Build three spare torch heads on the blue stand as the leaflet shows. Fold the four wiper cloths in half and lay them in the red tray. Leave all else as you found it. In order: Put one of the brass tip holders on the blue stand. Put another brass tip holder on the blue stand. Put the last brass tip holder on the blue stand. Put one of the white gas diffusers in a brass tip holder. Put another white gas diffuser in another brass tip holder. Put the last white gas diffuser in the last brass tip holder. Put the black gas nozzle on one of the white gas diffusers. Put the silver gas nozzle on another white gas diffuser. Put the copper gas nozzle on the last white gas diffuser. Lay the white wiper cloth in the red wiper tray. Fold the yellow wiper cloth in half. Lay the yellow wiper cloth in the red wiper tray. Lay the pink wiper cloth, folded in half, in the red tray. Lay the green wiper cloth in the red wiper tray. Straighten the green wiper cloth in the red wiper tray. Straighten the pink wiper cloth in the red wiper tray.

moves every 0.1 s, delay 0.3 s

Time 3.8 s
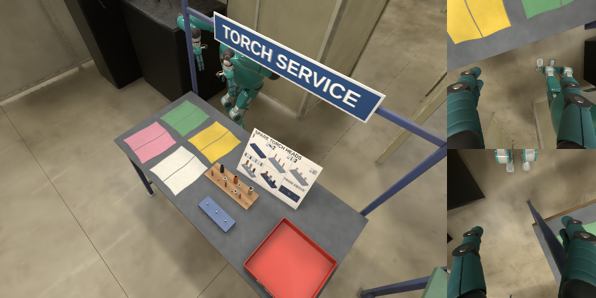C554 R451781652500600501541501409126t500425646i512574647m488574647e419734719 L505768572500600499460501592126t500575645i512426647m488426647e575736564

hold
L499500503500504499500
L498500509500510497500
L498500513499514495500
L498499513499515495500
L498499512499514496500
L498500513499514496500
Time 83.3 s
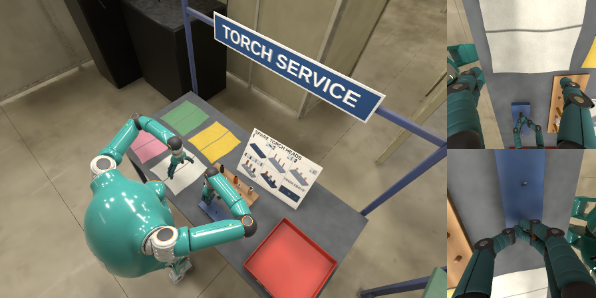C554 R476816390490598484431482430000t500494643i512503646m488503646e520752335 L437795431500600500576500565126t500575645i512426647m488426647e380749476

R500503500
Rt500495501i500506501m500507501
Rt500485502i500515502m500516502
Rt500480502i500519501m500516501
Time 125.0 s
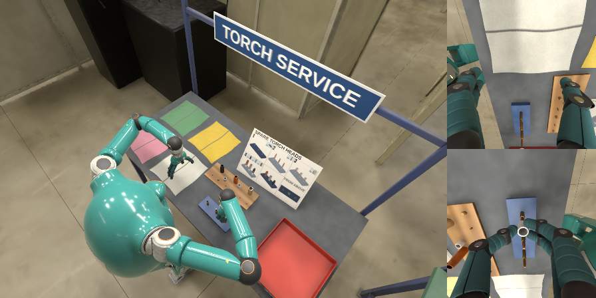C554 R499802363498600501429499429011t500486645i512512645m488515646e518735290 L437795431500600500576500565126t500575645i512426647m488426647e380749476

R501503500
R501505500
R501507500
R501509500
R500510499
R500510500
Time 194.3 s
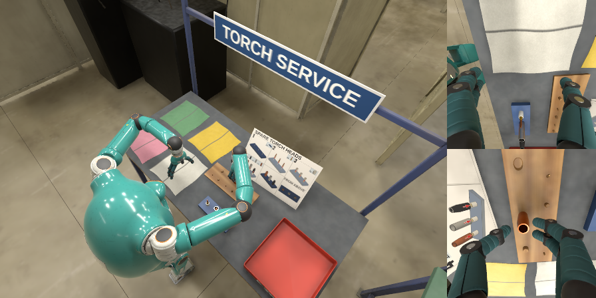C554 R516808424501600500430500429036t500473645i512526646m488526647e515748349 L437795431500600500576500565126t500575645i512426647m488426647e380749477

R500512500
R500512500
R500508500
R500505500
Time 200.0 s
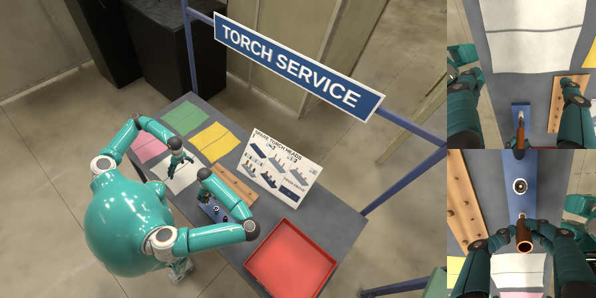C554 R475799387500600500430500429015t500484645i512513645m488520647e521742328 L437795431500600500576500565126t500575645i512426647m488426647e380749476

R501511500501500501500
R500511500501500501500
R500511500500500501500t500508497m500487495
R500510501500500501500
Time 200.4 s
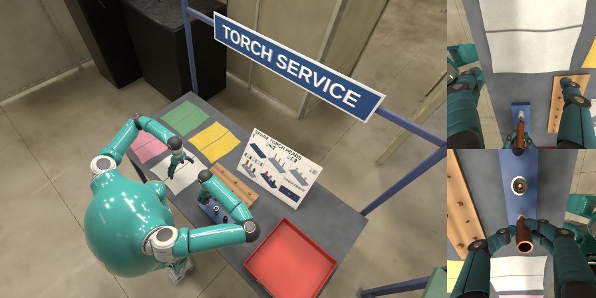C554 R475804387498600500430499429015t500484645i512513645m488520647e521745328 L437795431500600500576500565126t500575645i512426647m488426647e380749476

R500506500
hold
hold
hold
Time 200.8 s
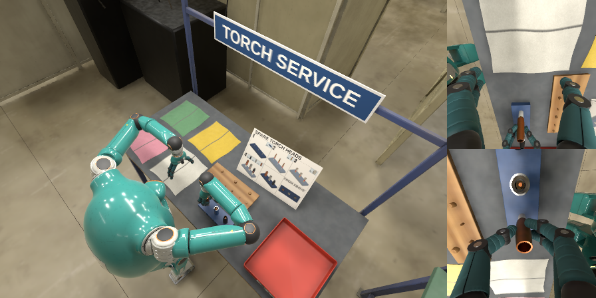C554 R475808388497600500430498429015t500484645i512513645m488520647e521748327 L437795431500600500576500565126t500575645i512426647m488426647e380749476

R501501500
R501503500
R501505500
R500506500
R500507500
R500507500
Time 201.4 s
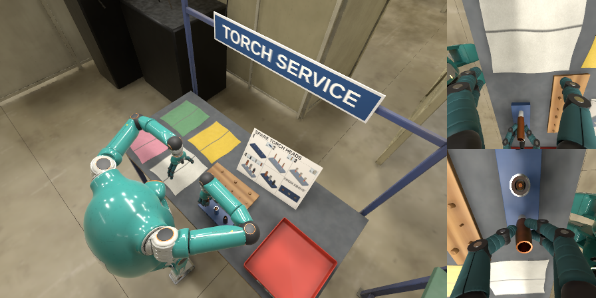C554 R475809387497600500430498429015t500484645i512513645m488520647e521749326 L437795431500600500576500565126t500575645i512426647m488426647e380749476

hold
hold
hold
R500504500
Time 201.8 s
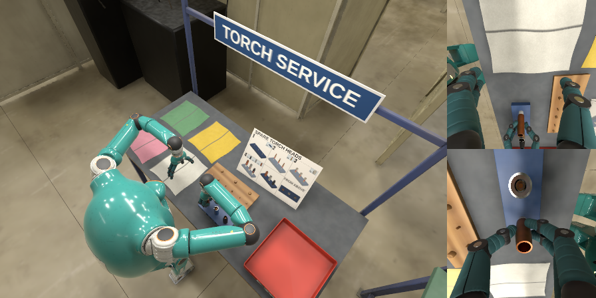C554 R475812387497600500430498429015t500484645i512513645m488520647e521750326 L437795431500600500576500565126t500575645i512426647m488426647e380749476

R500508500
R500509500
R500507500
R500506500
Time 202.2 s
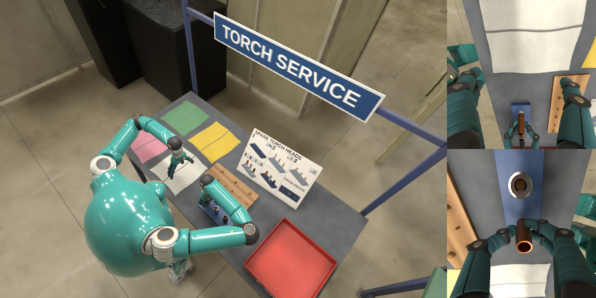C554 R475814387497600500430498429015t500484645i512513645m488520647e521752326 L437795431500600500576500565126t500575645i512426647m488426647e380749476

R499505500
hold
hold
R500503500
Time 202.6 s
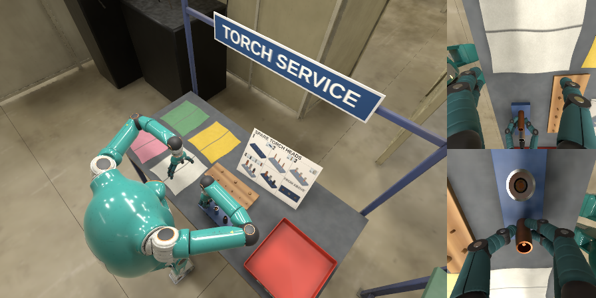C554 R475816387497600501430498429015t500484645i512513645m488520646e521753326 L437795431500600500576500565126t500575645i512426647m488426647e380749476

hold
Rt500506498i500499500m500491497
R500502500t500502499m500497499
R500501500t500499500i500501500m500501500
R500500500t500498500i500502500m500502500
R500499500t500497500i500504500m500503500
R499492500t500496500i500505500m500504500
R499483500t500491500i500510501m500507500
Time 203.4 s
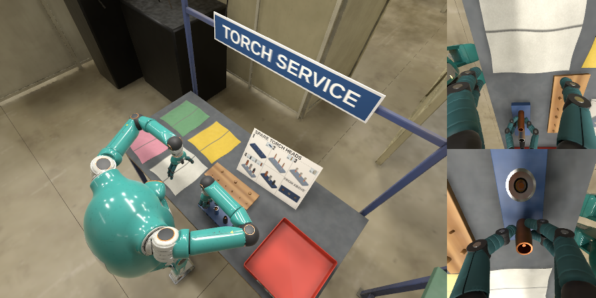C554 R475817387497600501430498429017t500483645i512513645m488521646e521753326 L437795430500600500576500565126t500575645i512426647m488426647e380749476

R500474500i500510501m500504500
R500468500t500494500i500508501m500501500
R500465500i500505501
R500467500500500501500
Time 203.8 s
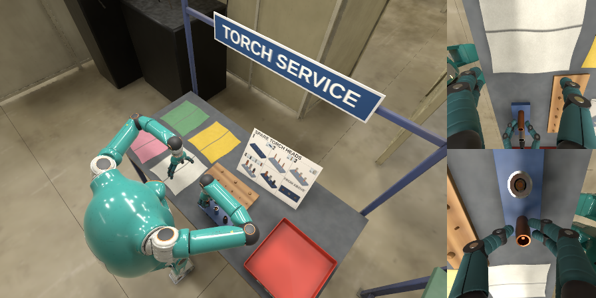C554 R475810387497600501430498429033t500475645i512522645m488527646e521749327 L437795431500600500576500565126t500575645i512426647m488426647e380749476

R500479500
hold
hold
hold
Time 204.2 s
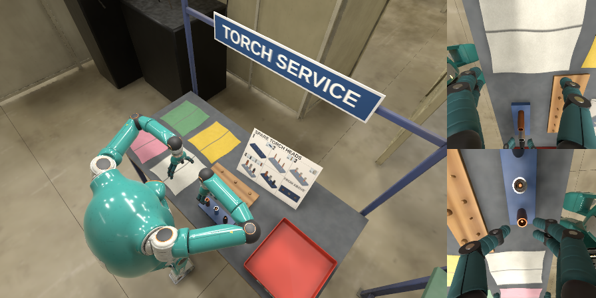C554 R475797388496600501430498429037t500472645i512527646m488527646e521743326 L437795431500600500576500565126t500575645i512426647m488426647e380749476

R490499507500507500500t500495500i500505500m500505500 L501503505500506500500t500496500i500504500m500504500
R480498514499513499500t500493500i500506500m500506500 L501506510500512500500t500488500i500512500m500512500
R477499517499514499500 L501507512500514500500t500488500i500512500m500512500
R477499517500514499500e492497530 L502507512500514499500t500490500i500511500m500511500
R477499516500515499500e491496530 L502507511500513499500t500493500i500511500m500511500
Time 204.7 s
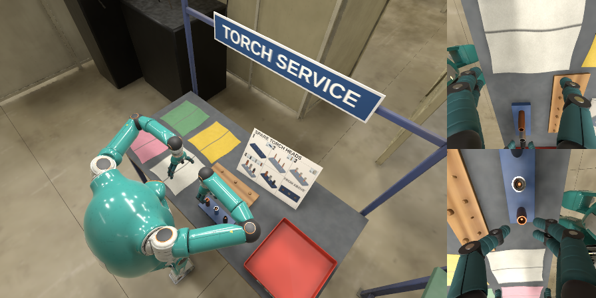C554 R473796388496600501427498432039t500472645i512528646m488527646e521742328 L438795431500600500579500562126t500574646i512427647m488427647e380750476

R477499515500515500500 L502507510500513500500t500494500i500511500m500511500
R478500515500514500500 L502507511500514500500t500495500i500511500m500511500
R478499516500514499500 L502507512500514499500t500494500i500511500m500511500
R478500516500515499500 L501507511500514499500t500493500i500511500m500511500
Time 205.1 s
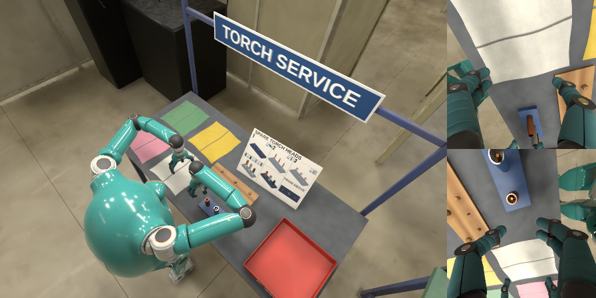C554 R462796397498600500412499452050t500466645i512532646m488532646e516741346 L438799437500600500591500542098t500559646i512444647m488444647e377752477

R478500515500515500500 L501507511500514500500t500492500i500511500m500511500
R479500514500514500500 L502507511500513500500t500491500i500511500m500511500
R480500515500514500500 L502507511500513500500t500491500i500505500m500505500
R480502515500515500500 L502507511500514499500t500491500i500505500m500505500
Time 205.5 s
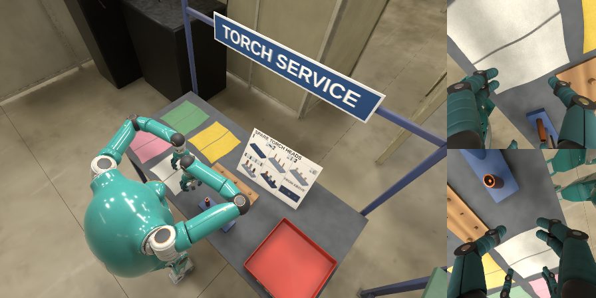C554 R454796403500600500404500470050t500466645i512532646m488532646e512741355 L439801441500600500597500524081t500553646i512456647m488456647e375752478

R479503515500515500500 L502507511500514499500t500491500
R479504514500514500500 L501506511501513500500t500499499
R480506514500514501500 L501506511501513500500t500491498i500509498m500509498
R480507514500514501500 L502507511500514500500t500498500i500501500m500501500
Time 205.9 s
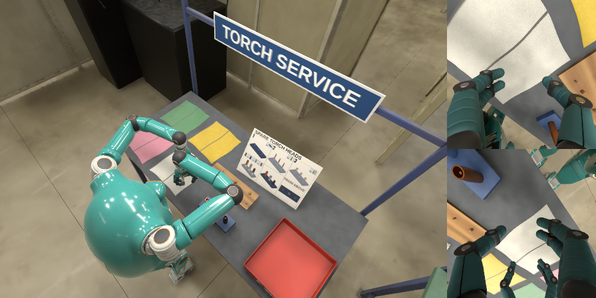C554 R443796410500600500400500496050t500466645i512532646m488532646e503741368 L440805447500600500600500500059t500541646i512465647m488465647e372754478

R480508514500514500500 L502507512500514500500t500490499i500506499m500506499
R480510514501515500500 L502507511500514499500t500499501i500497501m500497501
R480511514501515500500 L501507511500513499500i500497500m500497500
R481512514500514500500 L501507511500513500500
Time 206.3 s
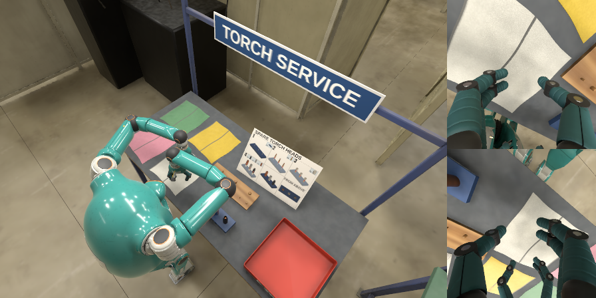C554 R435798416500600499401500515050t500466645i512532646m488532646e498742374 L441807451499600500598501482048t500535645i512470646m488470646e372754478

R481513514500514500500 L502507511500514500500t500501500
R481514514500515500500 L502507511500514499500
R481514513501515501500 L502507511500513499500
R481515513501514501500e482505511 L502507511500513500500
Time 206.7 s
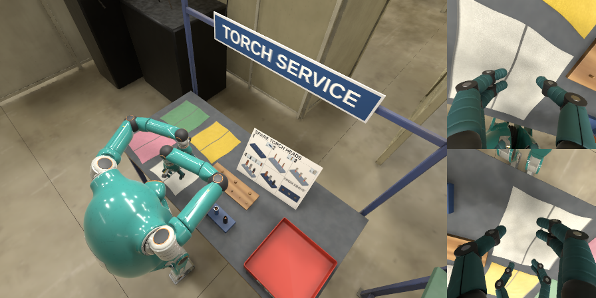C554 R427803422500600500407501536050t500466645i512532646m488532646e489744381 L441810456500600500592500462049t500534646i512468647m488468647e370755478

R482516513500514500500e480505511 L502507511500514500500
R482516513500514500500 L502506511501514499500
R483515512500513500500 L501506511501512499500
R489509507500508500500 L500504506500508500500
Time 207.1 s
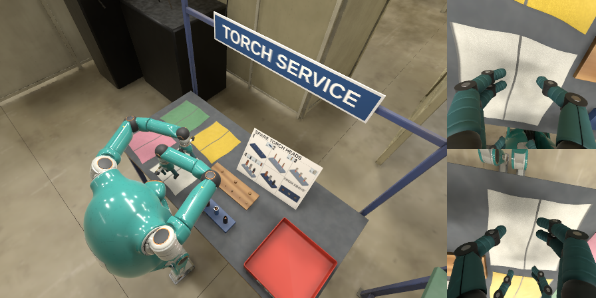C554 R418810428500600500417500556050t500466645i512533646m488532646e481748386 L442813461500600500582500443050t500534646i512467646m488467646e370756478

R497503502501503500500 L500501502
hold
hold
R498509502 L501509503
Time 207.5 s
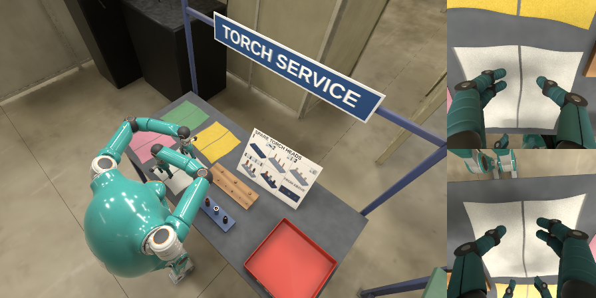C554 R411816433500600499429501570050t500466645i512533646m488532646e473751390 L443816465500600500571500429050t500534646i512467646m488467646e369757478

R497517503 L502517505
R498518503 L502518504
R498513502 L502514502
R499511500 L501511501
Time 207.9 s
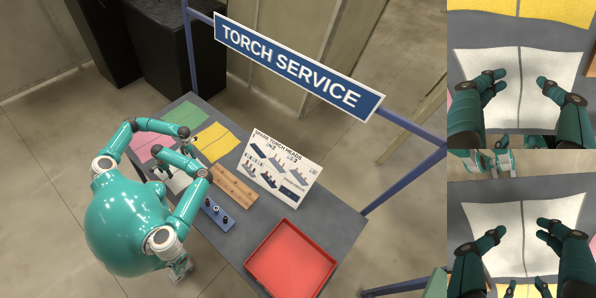C554 R411817433500600500429500571050t500466645i512533646m488532646e473752390 L443817466500600500571500429050t500534646i512467646m488467646e369757478

R500508500 L500508500
hold
R500501500
L500501500
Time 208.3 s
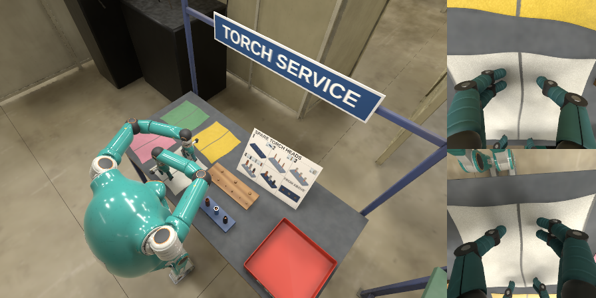C554 R411824434500600500429500570050t500466645i512533646m488532646e471756390 L444824467500600500571500429050t500534646i512467646m488467646e370761477

hold
hold
R500502500 L500503500i500500501
R500505501 L500504500
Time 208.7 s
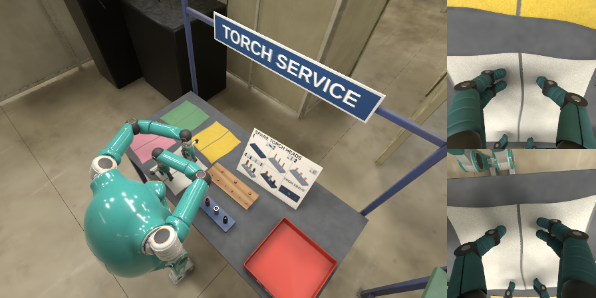C554 R411825434500600500429500570050t500466645i512533646m488532646e471756390 L444824467500600500571500429050t500534646i512467646m488467646e370761477

Lm500500501
R500502500
hold
hold
hold
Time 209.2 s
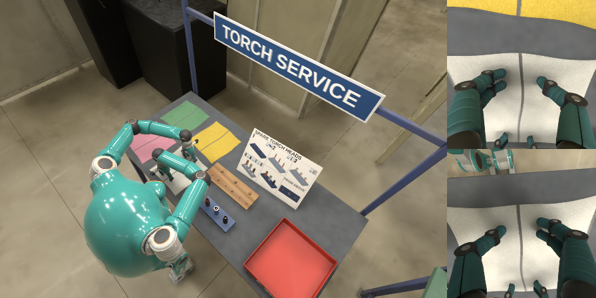C554 R410826434500600500429500570050t500466645i512533646m488532646e471757390 L444825467500600501571501429050t500534646i512467646m488467646e370761477

hold
R501499501
Lm500499501
Li500499501
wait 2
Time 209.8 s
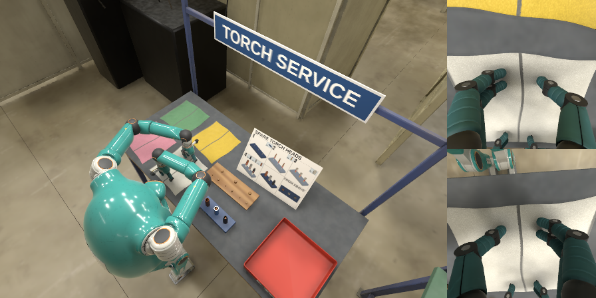C554 R411826434500600500429500570050t500466645i512533646m488532646e471757390 L444824467500600501571501429050t500534646i512467647m488467647e370761477

R500501501 Lm500499500
R500502501 L500502500
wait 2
Rt500503501i500498501m500498501 Lt500497500i500503500m500503500
R500501500t500507500i500495500m500495500 Lt500495499i500504499
Rt500517497i500487498m500487498 Lt500497500i500504500m500503500
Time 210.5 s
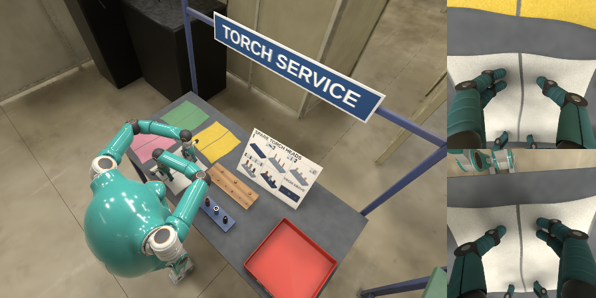C554 R411826434500600500429500570049t500466645i512532646m488532646e471757390 L444824467500600501571501429050t500534646i512467647m488467647e370761477

Rt500526491i500479494m500479494 Lt500496500i500505500m500505500
Rt500522492i500481495m500481495 Lt500497500i500503500m500503500
Rt500490503i500506502m500506502 Lt500488497i500510498m500510498
Lt500498500i500502500m500502500
Rt500483506 Lt500492498i500508499m500508499
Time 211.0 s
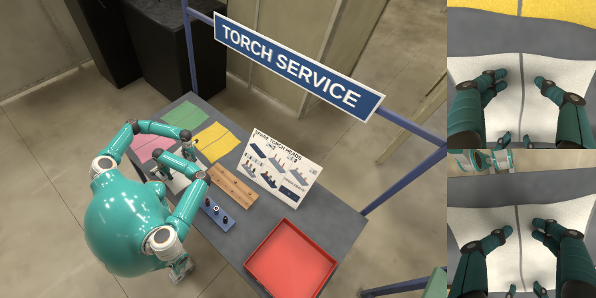C554 R410827434500600500429500570023t500481642i512521645m488521644e471757390 L443824467500600501571501429044t500530645i512469647m488469647e370761477

Lt500505502i500501501m500501501
Ri500505501m500505501 Lt500505501
R500500500 L500500500500500500500
Ri500504501m500504501 Lm500501500
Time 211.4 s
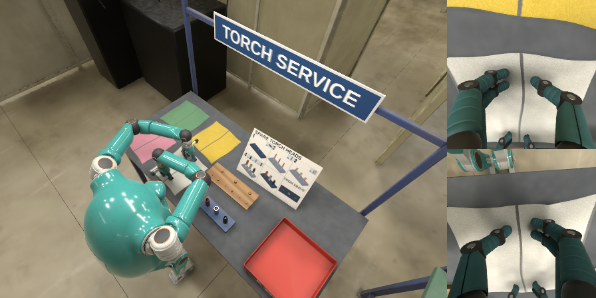C554 R411827434500600500429500570034t500473645i512524646m488524646e471757390 L444825467500600501571501429032t500522644i512473646m488472646e370761477

hold
Ri500503501m500503501 Lm500501500
hold
L500501500
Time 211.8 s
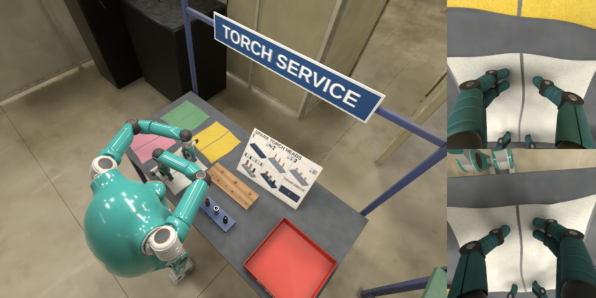C554 R411826434500600500429500570038t500472645i512527646m488527647e471757390 L444824467500600501571501429038t500528645i512473647m488473647e370761477

R500502500 L500502500m500501500
R500503500501500501500t500505500i500496500m500495500 L500503500t500495500i500505500m500506500
Ri500495500
R500503500t500505500i500495500m500495500 Lt500495500i500505500
Rt500506500i500494500m500494500 Lt500495500i500506500m500506500
Ri500494500 Lt500495500m500506499
Rt500506500i500494500m500493500 Lt500495500i500506499m500502499
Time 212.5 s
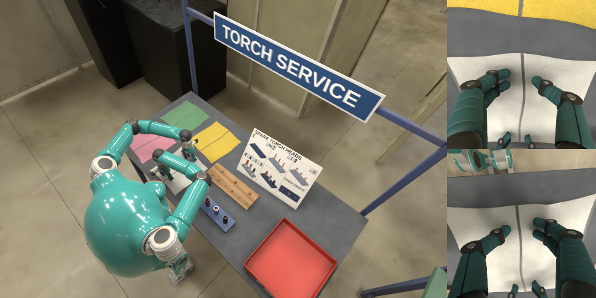C554 R411826434499600502429498570035t500474646i512526647m488526647e471757390 L443824467499600501571501430034t500525645i512474647m488474647e370761477

Rt500507499i500494499m500498499 Lt500495500i500502499
Rt500507499i500494500 Lt500495500m500499500
Rt500507499i500495500 Lt500495500i500501499
Ri500495500 Lt500495500i500501500
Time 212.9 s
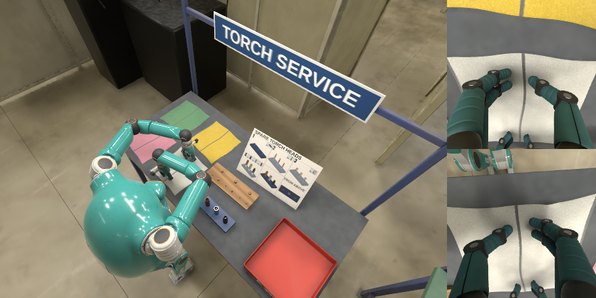C554 R410826434499600501429498570028t500477646i512520647m488524648e471757390 L443824468499600502571502430025t500519645i512476647m488478647e370761477

Rt500506500i500494500 Lt500495500i500501500
Rt500506500 Lt500495500i500500501
Rt500506500i500499500 Lt500495500
Rt500507499 Lt500495500
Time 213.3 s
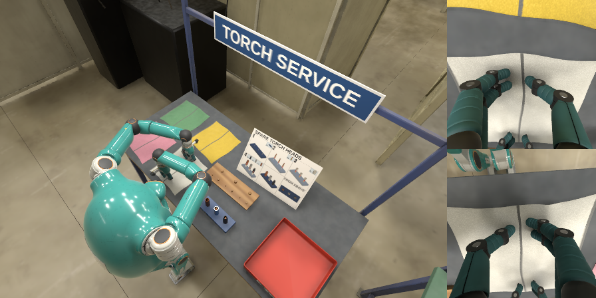C554 R411826434499600501429499570020t500482646i512515647m488523647e471757390 L443825467499600501571501430022t500514645i512474646m488477646e370761477

Rt500507499 Lt500495500
Lt500494500i500501500
Rt500506500 Lt500494500
Rt500505500 Lt500493497i500506499m500505499
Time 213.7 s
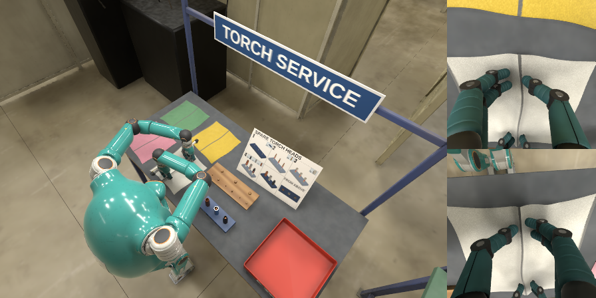C554 R410826434499600501429498570014t500487646i512514647m488523647e471757390 L444824467500600501571501430016t500508646i512473647m488477647e370761477

Rt500506500 Lt500484491i500515496m500514496
Rt500506499 Lt500478485i500522493m500520493
Rt500504498i500497499m500498500 Lt500481487i500521493m500517493
R500504501t500513493i500489496m500490498 Lm500517494
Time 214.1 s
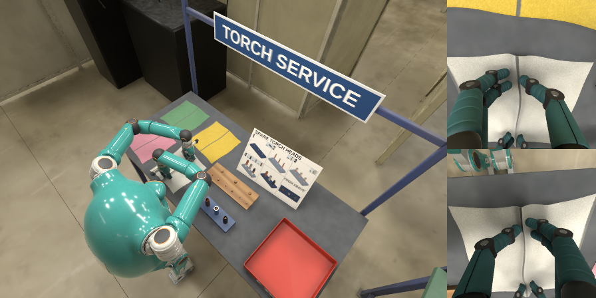C554 R410826434499600501429498570010t500492646i512515647m488523647e471757390 L444824467500600501571501429011t500503646i512473647m488477646e370761477

Rt500521488i500482493m500483495 Lt500485490
Rt500523485i500479491m500482493 Li500513496
hold
hold
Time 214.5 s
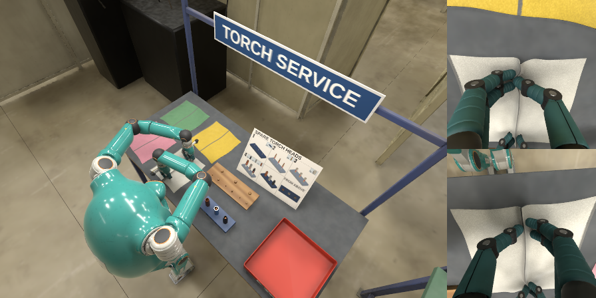C554 R410827434499600501429498570001t500497644i512513646m488518646e471758390 L443825467500600501571501429000t500495641i512483644m488483645e370761477

Rt500520487
hold
R501500499 L501500500
R501497499 L501497500
R501494500 L501493500
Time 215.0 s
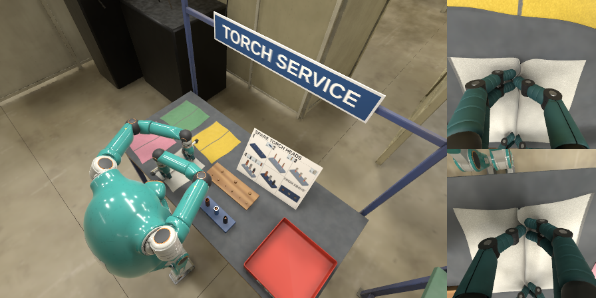C554 R410827434499600502429498570000t500499644i512513646m488514644e471758390 L443825467500600501571501429000t500495641i512483644m488483645e370761477

R500491500 L500490500i500513495
R500489499 L500489501
R500488499 L500488501
R500487500 L500487500
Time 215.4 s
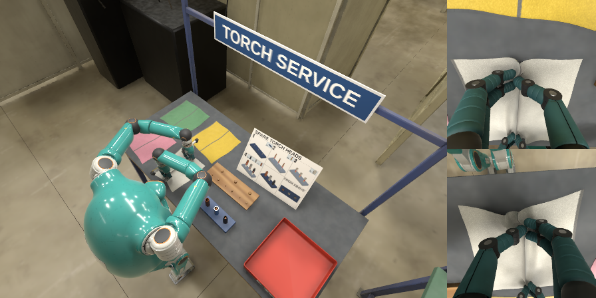C554 R411824434499600501429499570000t500500643i512512646m488513644e472756390 L444822467500600501571501429000t500495641i512484645m488483645e370759478

R499486500 L500486500
R499485500 L501485500
R500484500 L501485500
R500483500 L500484500
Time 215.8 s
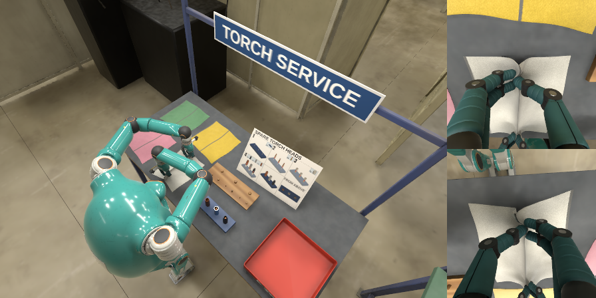C554 R411819434499600501429499570000t500500643i512512646m488513644e472754390 L443817467500600501571501429000t500495641i512484644m488483645e370757478

R499484500 L500484501
R499489499 L500489501
hold
R500500500
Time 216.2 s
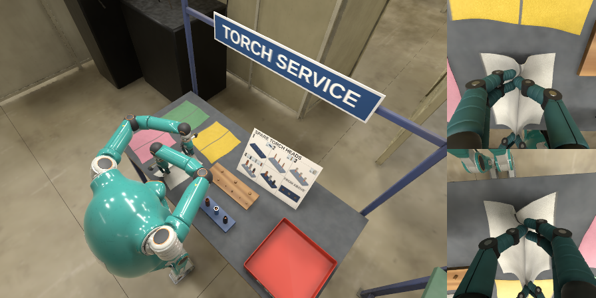C554 R411811434499600501429499570000t500500643i512512646m488513644e473749390 L444809467500600501571501429000t500495641i512484644m488483645e370753479

hold
R500500500
hold
hold
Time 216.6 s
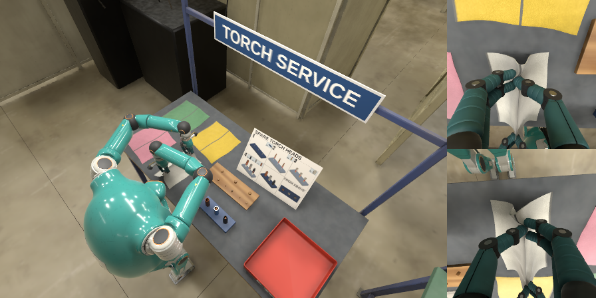C554 R411810434499600501429499570000t500500643i512512646m488513644e473749390 L443808467500600501571501429000t500495641i512484644m488483645e370753479

hold
R500487500 L500487500
R500474500 L500473500
R499468499 L501467501
R499469499 L501470500
R500469499 L501470500
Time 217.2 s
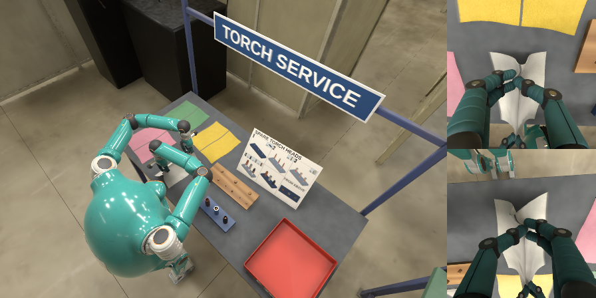C554 R411804434499600501429499571000t500500643i512512646m488513644e473746390 L444802467500600501571501430000t500495641i512484644m488483645e370750479

R501469498e501480499 L502469500
R505470496e504480497 L505469497
R508472494 L509471495
R512473491 L513473492e515478495
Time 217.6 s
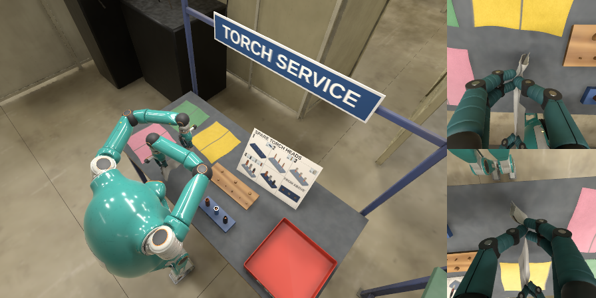C554 R411792434499600501429499571000t500500643i512512646m488513644e473740390 L444790467500600501571501429000t500495641i512484644m488483645e371745479

R514475490 L515475490e516475494
R516477488 L517476489e518478493
R518479486 L519479487e520478491
R520482484e520482485 L521483485e522482490
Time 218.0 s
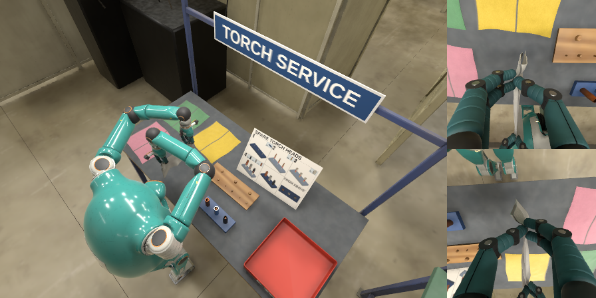C554 R415779431499600501429499571000t500500643i512512646m488513644e476733388 L448777464500600501571501429000t500495641i512484644m488483645e376737477

R521486483e521480482 L523485484e524488489
R522489482e522488482 L524489482
R523490481 L524490481t500484490
R523492480 L524493481e523486485
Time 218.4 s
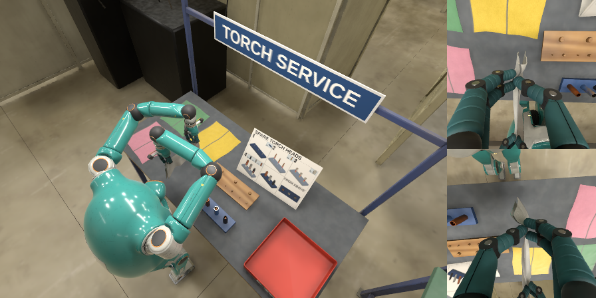C554 R425770424499600501429499571000t500500643i512512646m488513644e486724381 L457768457500600501571501429000t500495641i512484644m488483645e387727473

R523493480 L524493481e522484483
R523495480e520489476 L524494481i500514495m500517494e523490483
R523496480e520487473 L524497481
R524497480e520495475 L525499481
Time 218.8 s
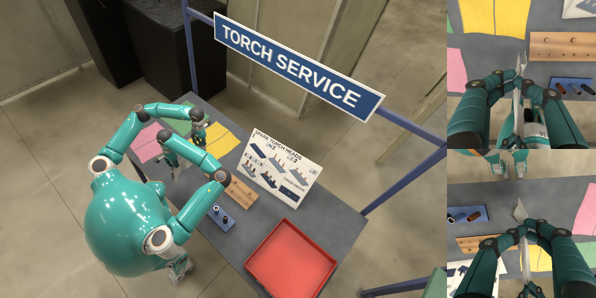C554 R434766416499600501429499571000t500500643i512512646m488513644e493723375 L466764450500600501571501429000t500495641i512483645m488483645e395724468

R522499482e518501478 L523498482
R513501488 L514501489t500484489m500518493
R504500496
hold
